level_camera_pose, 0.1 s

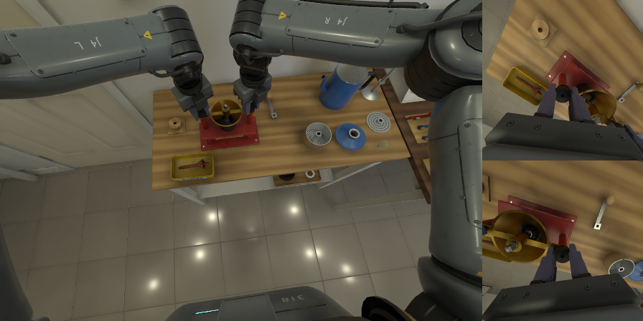R 31 521 353, 0 100 0, 82 0 57, 27. L -128 521 332, 0 100 1, 82 0 57, 27. Base. Camera 1490, 0 95 31, 100 0 0
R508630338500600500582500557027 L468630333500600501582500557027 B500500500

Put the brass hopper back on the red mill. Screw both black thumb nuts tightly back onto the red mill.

R508630338500600500599500514000 L468630333500600500599500514000
